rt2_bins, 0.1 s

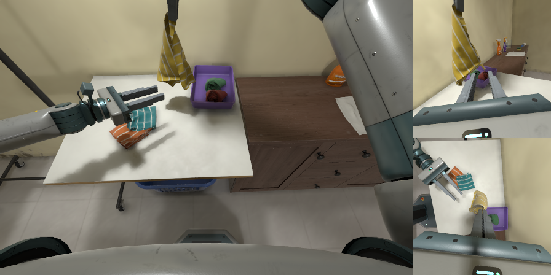R 703 97 1209, 13 16 -98, 97 -21 9, 2. L 596 170 1013, 59 -79 -19, -80 -60 0, 36. Base. Head 0 56. Camera 127 3 1443, 56 0 -83, 0 -100 0

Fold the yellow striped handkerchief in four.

0 128 128 128 127 128 133 255 127 128 127 128 128 126 184 128 128 128 128 128
